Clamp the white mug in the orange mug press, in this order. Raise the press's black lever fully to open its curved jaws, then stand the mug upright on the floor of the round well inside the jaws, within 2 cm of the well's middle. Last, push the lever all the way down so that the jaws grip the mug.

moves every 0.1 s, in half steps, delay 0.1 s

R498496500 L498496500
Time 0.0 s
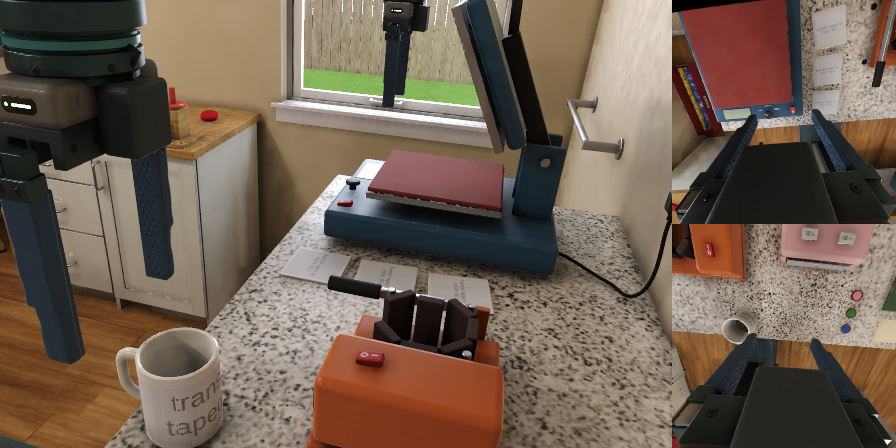C525 R467547323500600500471500404080e444484333 L525547472500600501471501404080e500484472

R504496509502500498500 L493496507
R514496521505500495500 L484496517500498500500
R530496543508500491500 L468496536500492500500
R547494569513500488500 L449496557500490500500
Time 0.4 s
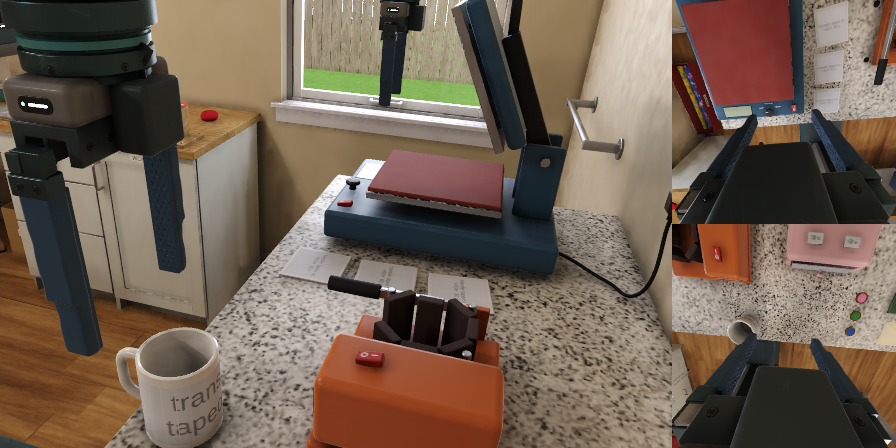C525 R470547326502600503471503404080e445484334 L523547475500600501472501404080e499484473

R557492587517500485500 L437496569500488500500
R560488594520500484500 L432496572500486500500
R560486596522500484500 L429496569500486500500
R557484600521500486500 L425496566500486500500
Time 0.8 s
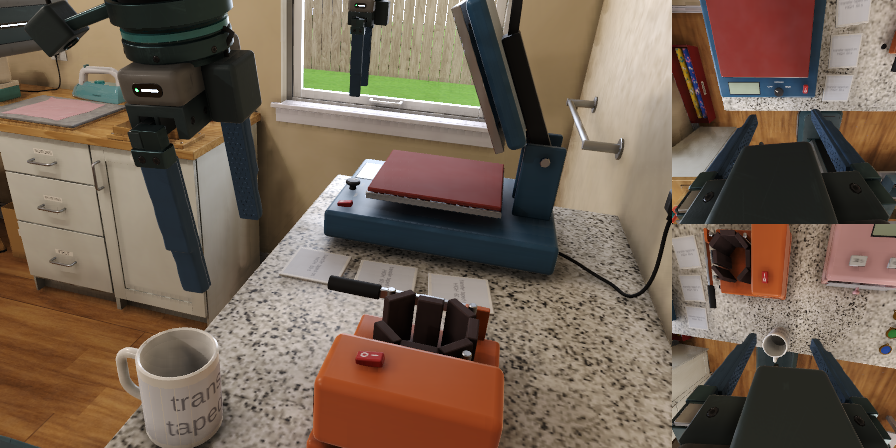C525 R482546345512598515472518406080e450484343 L510547489500600500482500402080e486484485

R553480601523500486500 L422496561500486500500
R548478602523500486500 L420496559502486500500
R544476601525500489500 L417496556502486500500
R542472605525500489500 L415496554500484500500
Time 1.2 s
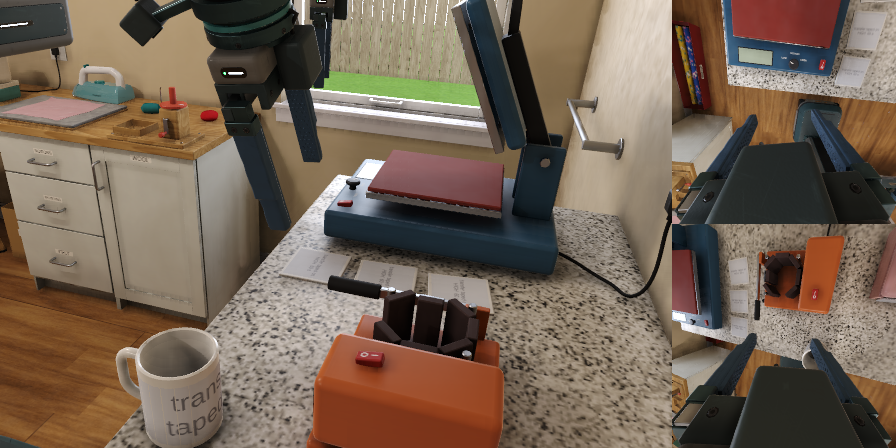C525 R494543367521593531475536410080e455484353 L493547503500600501492501400080e470484495

R540470604527502489500 L412496549500484500500
R535468605526502491500 L411496547502484500500
R532466603526502493500 L410496541502486500500
R527466597526502493500 L413496535500486500500
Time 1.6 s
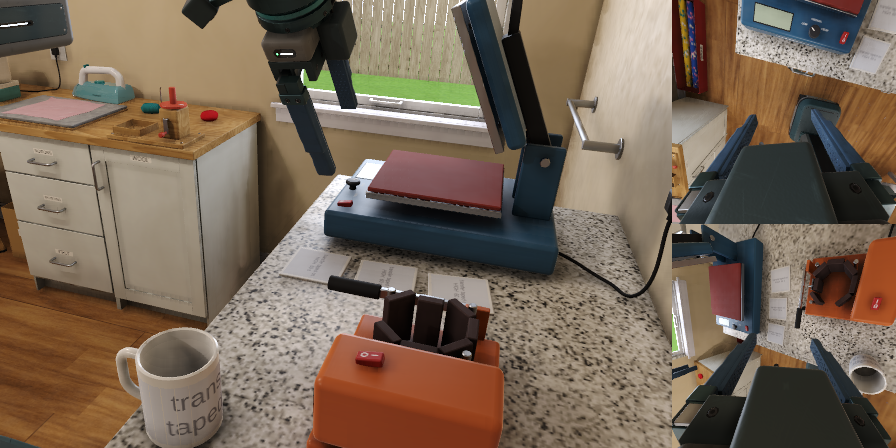C525 R503537390527584548477554419080e460484363 L474547513500600501504501400080e452484504

R520470580522500494500 L427498528500488500500
R511476555515500497500 L449498518500492500500
R505484527509500498500 L472498508502496502500
R500492510 L487498501502498502500
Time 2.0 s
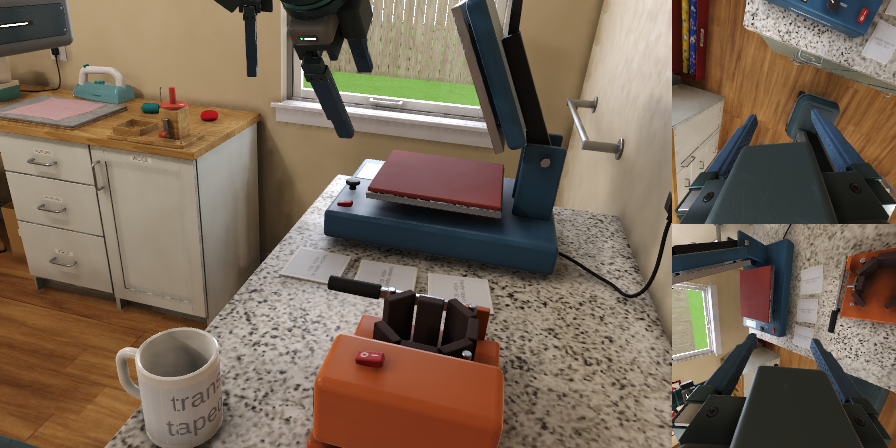C525 R507532406530576558478565427080e463484371 L461547518501600500512500401080e438484508

hold
hold
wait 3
R495496497
hold
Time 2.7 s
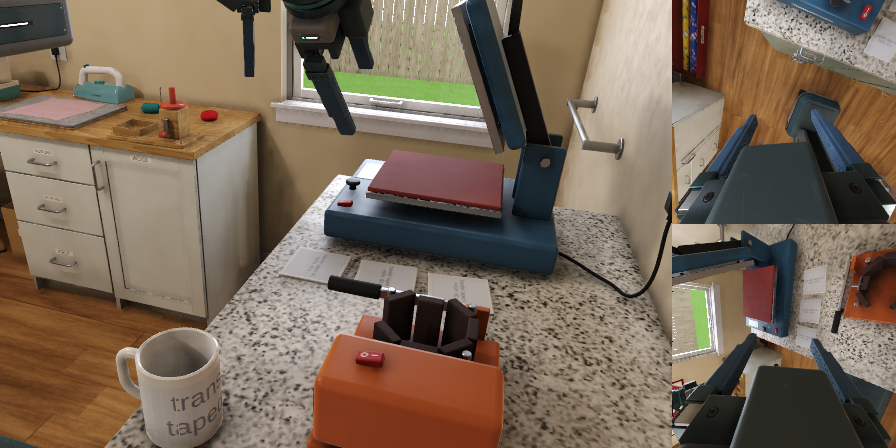C525 R507532406530575559478566428080e463484372 L460547518500600501512501401080e437484508

hold
hold
R498498500
R496504499e500508500 L498504500e500508502
R496512499e498516500 L498514500e500516502
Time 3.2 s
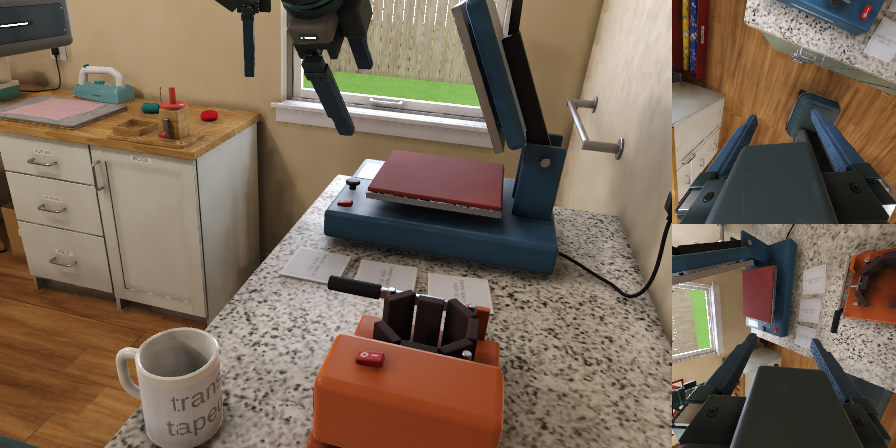C525 R507532406530575559478565428080e462484372 L460547518500600501512501401080e437484508

R498522500e500526500 L498524500e500526502
R498532500e500534500 L498532500e498534502
R498540500e500540502 L498540500e498540502
R496546499e502544502 L496548499e498544500
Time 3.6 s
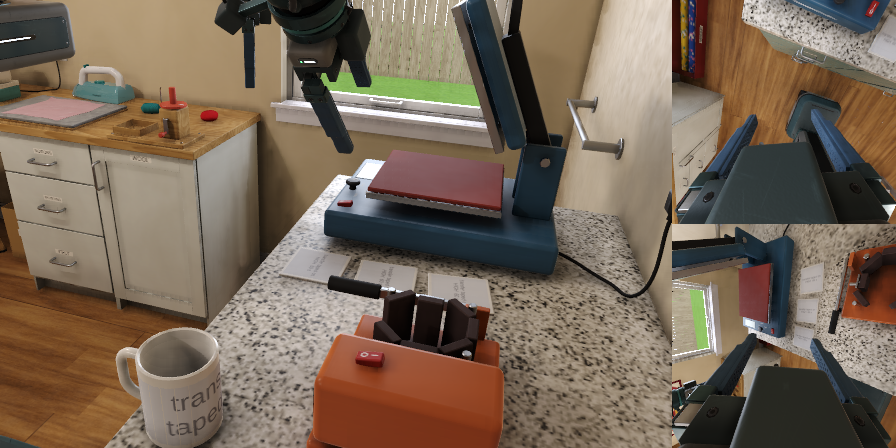C525 R507538406530575559478565428080e462490372 L460554518500600501512501401080e437490508

R496552499e503544505 L496554499e498544500
R498550500e501544504 L498554500e498544500
R498548500e502544502 L498554500e500544502
R498550500e502544502 L498556500e498544500
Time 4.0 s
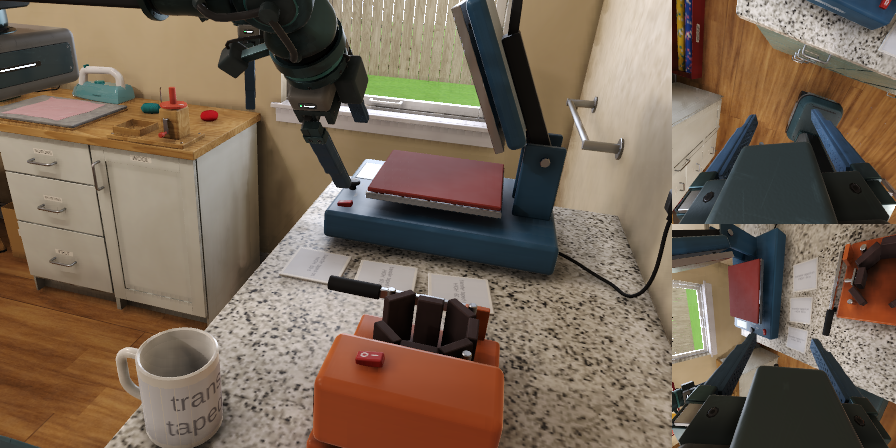C525 R507549406529576558478564427080e463500372 L460564518500600501512501401080e437500508

R496548499e500544502 L498554500e498544500
R496546499e500544500 L498554500e498544500
R498546498e500544500 L496554499e498544500
R498546498e500544500 L496554499e498544500
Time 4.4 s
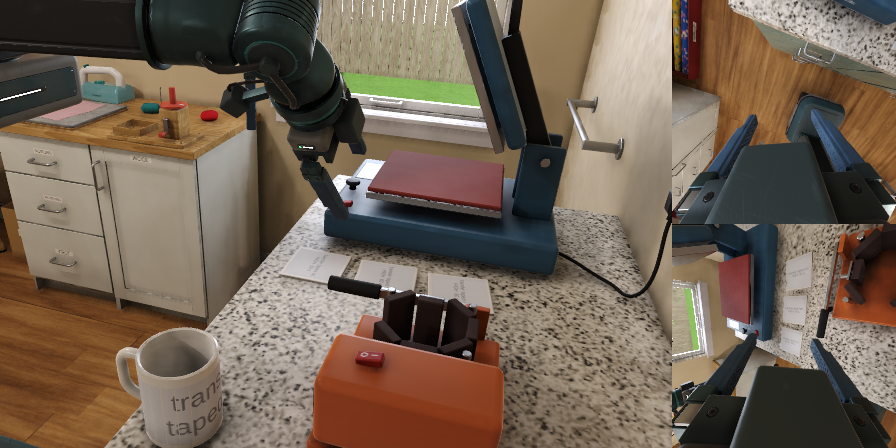C525 R506559406529576558478564427080e463510372 L460574519500600501512501401080e437510508

R498546500e500544500 L498554500e498544500
R496546499e500544502 L498554500e500544500
R498548500e500544502 L498554500e498544500
R498550500e502544502 L498556500e498544500
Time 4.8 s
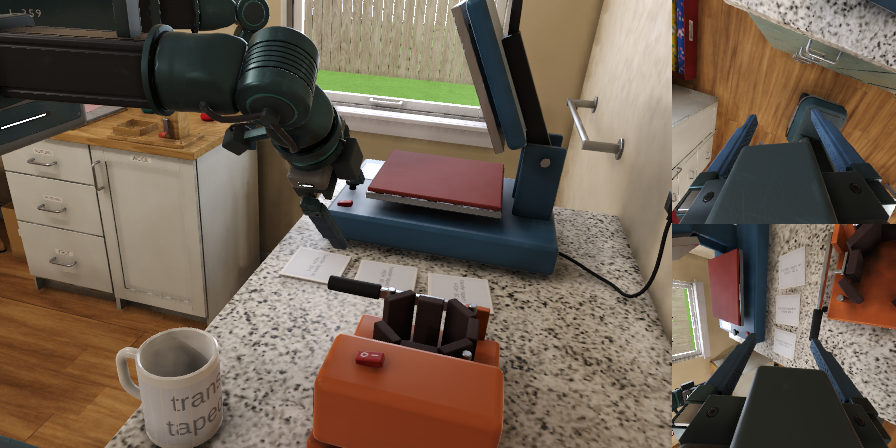C525 R507569406529576558478564427080e463520372 L460584519500600501512501401080e437520508

R498548500e500544502 L498554500e498544500
R496546499e500544500 L498554500e498544500
R496548499e500544500 L498554500e498544500
R498548500e500544500 L496554499e498544500
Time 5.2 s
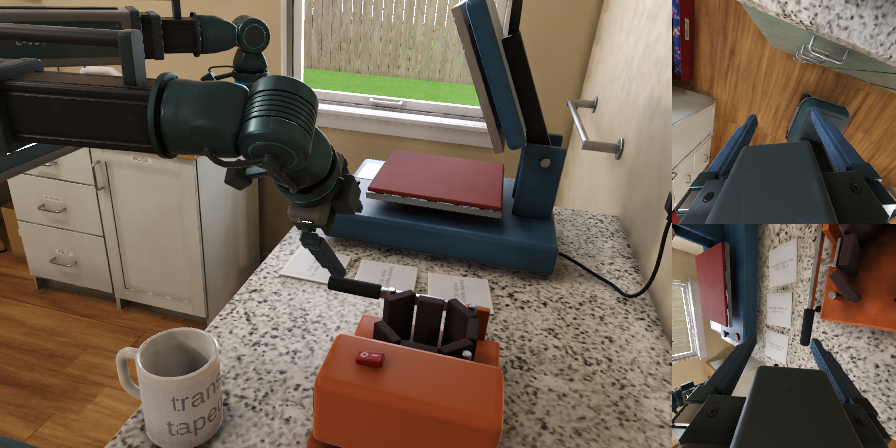C525 R506579406529576558478564427080e463530372 L460594519500600501512501401080e437530508

R498548500e500544500 L496554499e498544500
R498548500e500544500 L498554500e498544500
R498548500e500544500 L498556500e500544500
R498546500e500544500 L498554500e500544500
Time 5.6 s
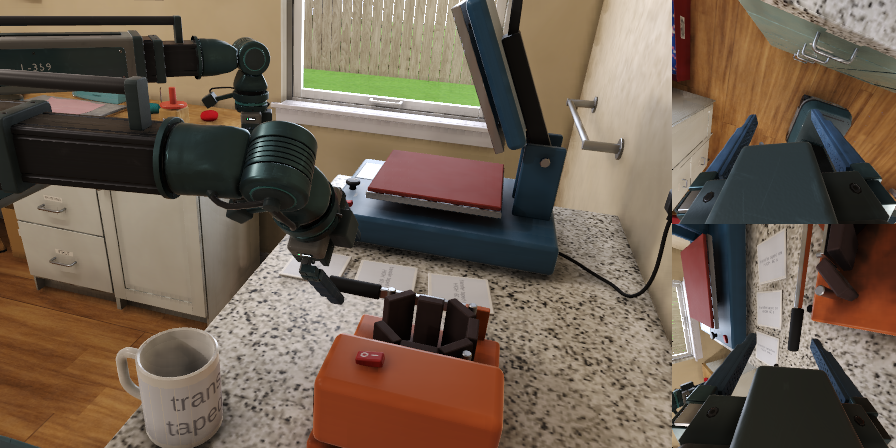C525 R507589406529576558478564427080e463540373 L460604519500600501512501401080e437540508

R498544500e498544498 L498550500e500544500
R498538500e497544495 L498544500e500544500
R498528500e497536495 L498534500e498536500
R496516499e498522498 L498518500e498522500
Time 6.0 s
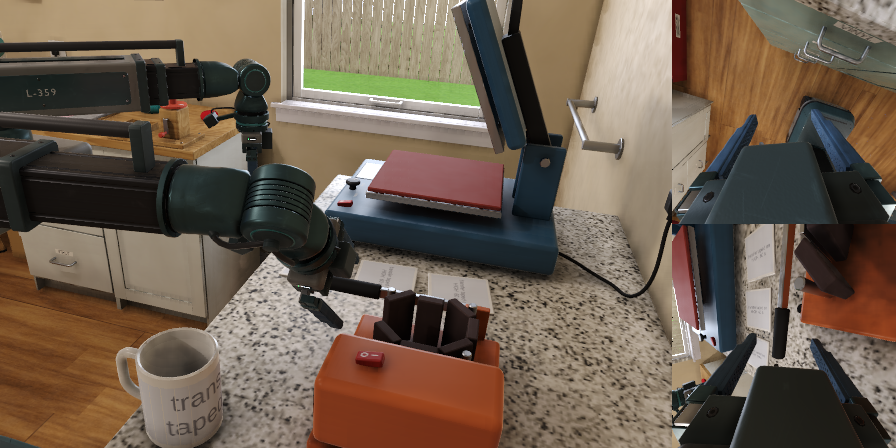C525 R507598406530575559478565427080e463550372 L460614519500600501512501401080e437550508

R496504499e498508500 L498506500e498508500
Re500502500 Le498502500
hold
hold
R501500504500500500460
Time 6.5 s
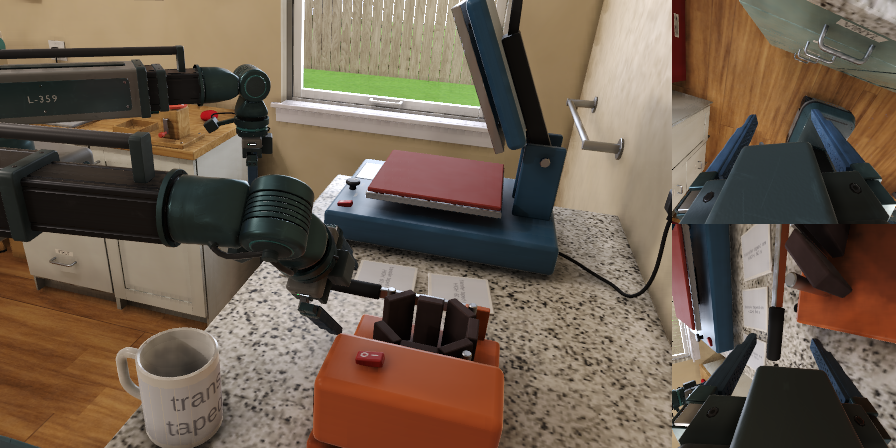C525 R506600406530575559478565428080e462552372 L460615519500600501512501401080e437552508

R504500509500500500460
R510498519500500500460
R512492523504502501500
R509478518516508501460
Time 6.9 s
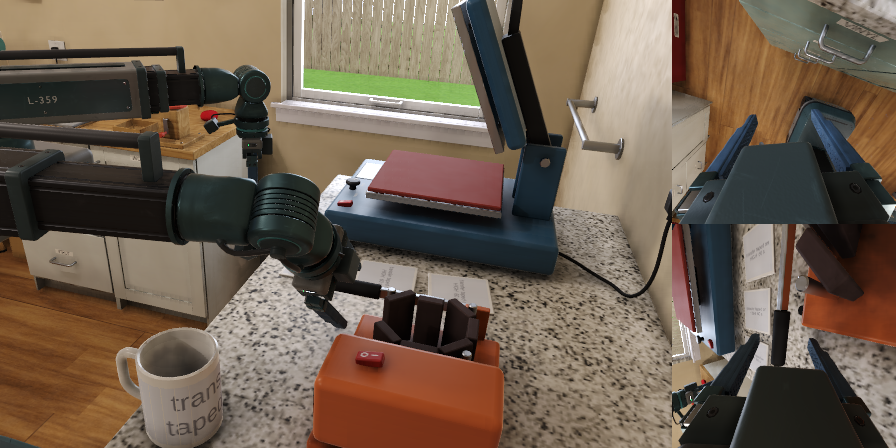C525 R508600409530575559478566428064e464553374 L460615519500600501512501401080e437553508

R504460509526514501465
R504452503532518503500
R505450503534518505500
R509452504533516507500
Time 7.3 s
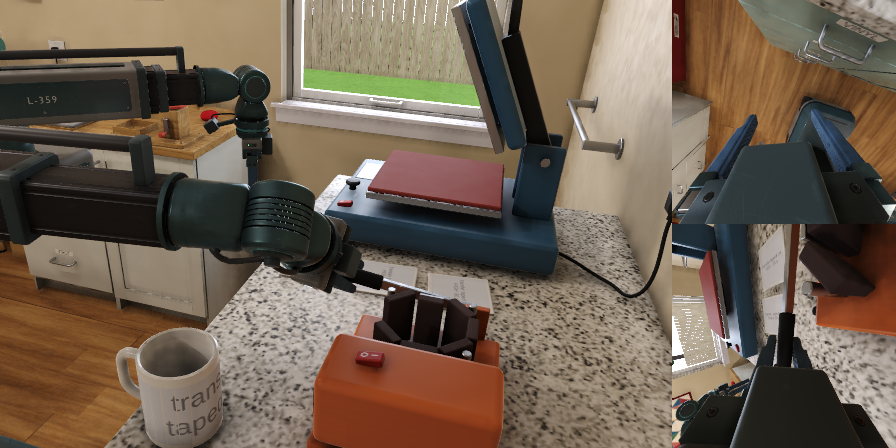C525 R510593410535563569469577445022e463553371 L460615518500600501512501401080e437553508

R511454504533516509500 L498498500
R512454502532516513500
R512454500532516513500
R515456499532516515500
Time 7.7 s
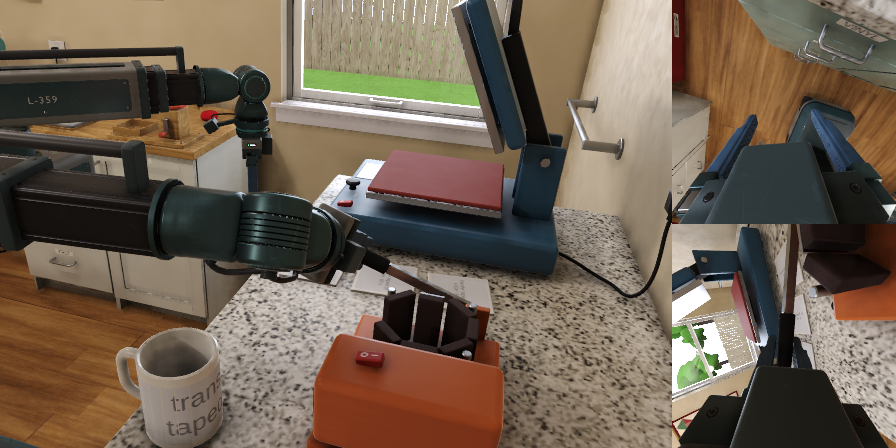C525 R512583411539549578457585469022e463553366 L460615518500600501512501401080e437553508

R515456497532514515500
R517456497531512517500
R519458496531512517500
R519458496531512519500
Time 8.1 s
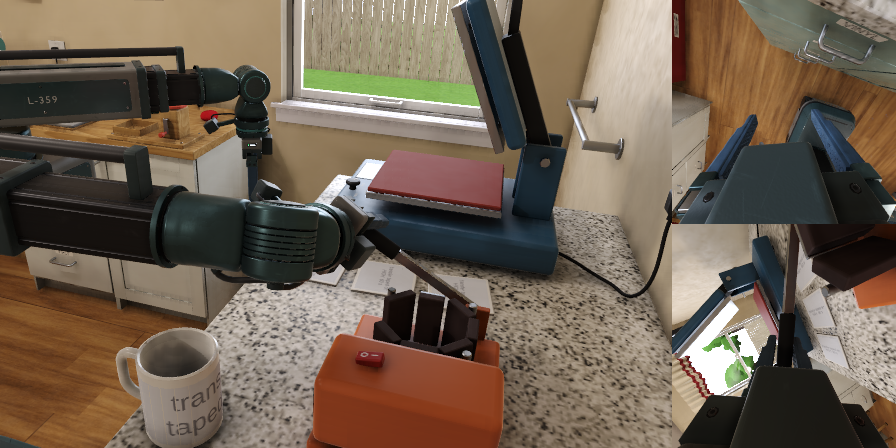C525 R516575410542535584444583493022e464553363 L460615518500600501512501401080e437553508

R522458494531510519500
R524460493530510521500
R526460491530508521500
R528460492530508521500
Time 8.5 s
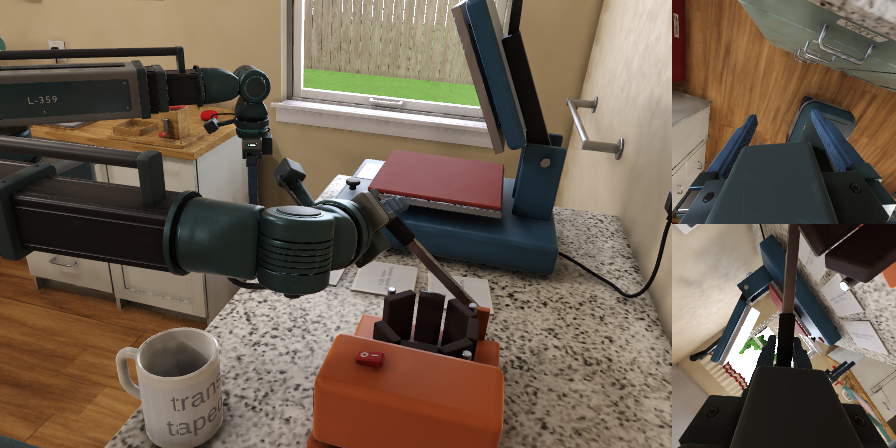C525 R521567409544522587432572516022e468553360 L460615518500600501512501401080e437553508

R531462490529506520500
R533464490529506520500
R533468490527504520500
R522478492518502514500
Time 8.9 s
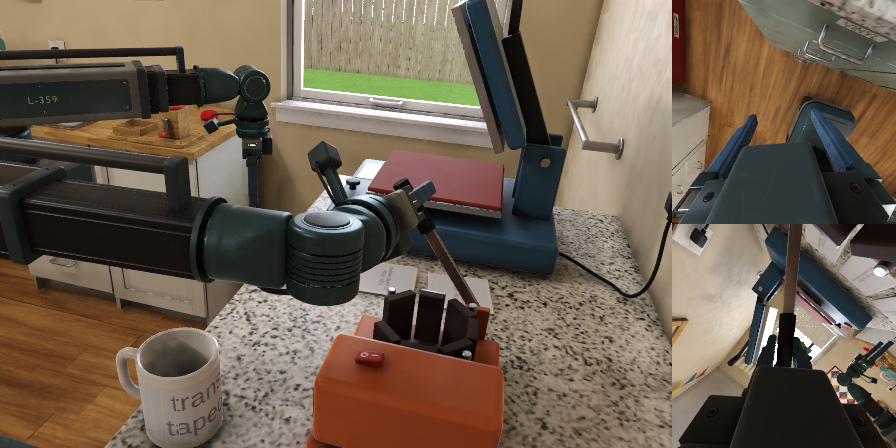C525 R529560407545511588423555533022e474553357 L460615518500600501512501401080e437553508

R511486494509502508508
R498492489
R486496479500500500514
R475498462496500497500 L498496500
